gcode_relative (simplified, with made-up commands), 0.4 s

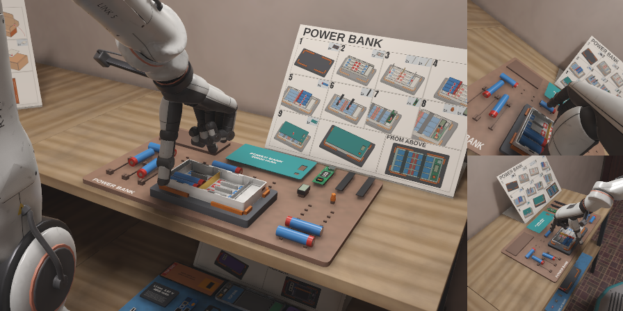R 548 7 80, 0 0 -100, 98 -19 0, 98, tips 22 -15 176, 22 147 177, 9 62 108, -14 58 93, -31 55 85. Camera -298 -366 527, 86 29 -43, 34 -94 4

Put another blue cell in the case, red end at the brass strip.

G91 G1 X2.4 Y1.3 Z3.5 A0.0 B0.0 C-1.0 S85.7
M100 (thumb) 0.0 11.4 1.1
M100 (index) 0.2 -12.9 1.4
